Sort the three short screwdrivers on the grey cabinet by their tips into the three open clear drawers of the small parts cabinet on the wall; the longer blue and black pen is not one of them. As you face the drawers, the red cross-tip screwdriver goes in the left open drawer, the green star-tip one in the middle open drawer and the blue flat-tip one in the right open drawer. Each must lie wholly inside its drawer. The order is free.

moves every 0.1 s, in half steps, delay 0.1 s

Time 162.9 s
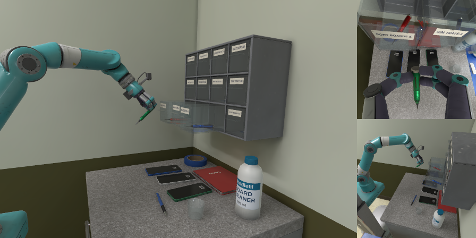C508 R477519450568572515541480411006t500489608i510510609m490510609e399488390

R562408493519516467500
R564412492519514467500
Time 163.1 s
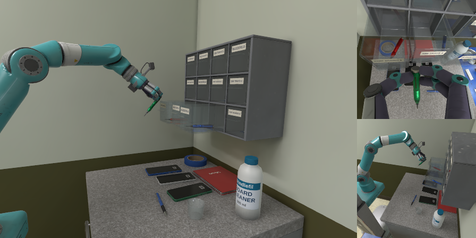C508 R485507449578560516532482407006t500489608i510510609m490510609e401489391

R564420494519514467500
R564428496521514466500
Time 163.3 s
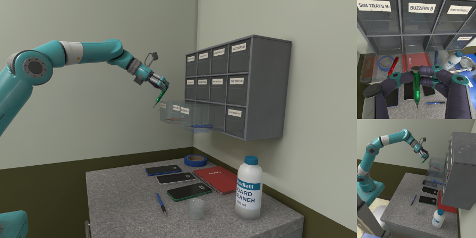C508 R492498449585550515526486404006t500489608i510510609m490510609e404491392

R565440500521512466500
R563454502521512468500
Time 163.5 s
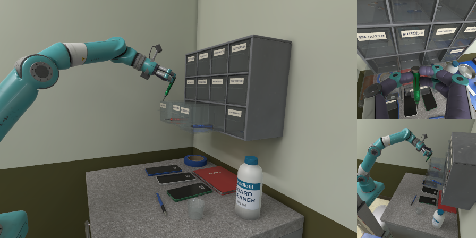C508 R497492448590541515521490403006t500489608i510510609m490510609e405492393

R557472505520510473500
R550488507517508477500i500492495
